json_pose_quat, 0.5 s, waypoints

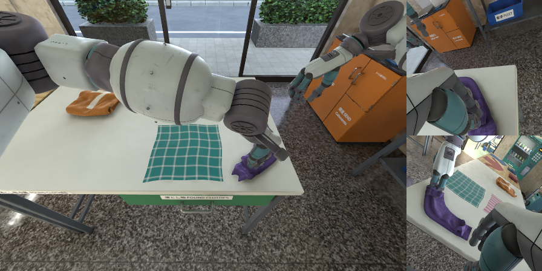R 743 -377 937, 0 1 -100, -3 100 1, 31, tips 21 32 153, 30 83 155, 6 84 154. L 514 -159 848, -10 14 -98, -57 80 17, 0, tips 20 -52 153, 31 -65 155, 6 -63 155. Base. Head 0 48. Camera 244 0 1277, 67 0 -74, 0 -100 0
{"right": {"position": [0.743, -0.377, 0.937], "rotation": [0.001, -0.016, 1.000, 0.003], "gripper": 0.031, "thumb": [0.021, 0.032, 0.153], "index": [0.030, 0.083, 0.155], "middle": [0.006, 0.084, 0.154]}, "left": {"position": [0.514, -0.159, 0.848], "rotation": [0.026, 0.305, -0.948, -0.083], "gripper": 0.000, "thumb": [0.020, -0.052, 0.153], "index": [0.031, -0.065, 0.155], "middle": [0.006, -0.063, 0.155]}, "base": [0.000, 0.000, 0.000], "head": [0.003, 0.838]}

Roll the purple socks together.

{"right": {"position": [0.742, -0.377, 0.937], "rotation": [0.003, -0.014, 1.000, 0.003], "index": [0.030, 0.084, 0.154]}, "left": {"position": [0.512, -0.156, 0.850], "rotation": [0.015, 0.306, -0.951, -0.042], "gripper": 0.034, "thumb": [0.021, -0.030, 0.153], "index": [0.031, -0.085, 0.155], "middle": [0.006, -0.084, 0.155]}}
